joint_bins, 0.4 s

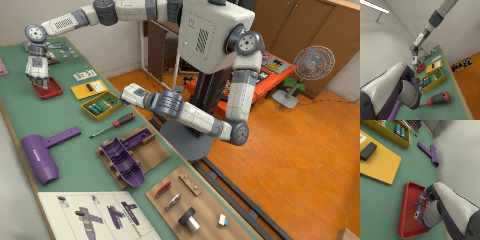R joints 81 38 -95 39 126 -57 -83, 721 -351 820, 17 -12 -98, 39 92 -4, 0, tips 18 38 107, 20 52 109, 6 45 62, -10 43 56, -22 42 51. L joints 33 28 -22 107 86 -70 -38, 517 58 933, 12 -48 -87, -20 84 -50, 0, tips 21 -44 81, 18 -48 124, 6 -44 74, -10 -41 66, -22 -39 60. Torso joints 631. Base. Camera 757 511 1399, -53 -43 -73, -73 66 14

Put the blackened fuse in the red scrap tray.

122 124 132 120 129 127 120 0 127 119 133 127 136 133 128 128 128 128 128 128 128 128 128 128 128 128 128 128 128 128 0 128 128 128 128 128 128 128 128 128 128 128 128 128 128 128 128 128 128 128
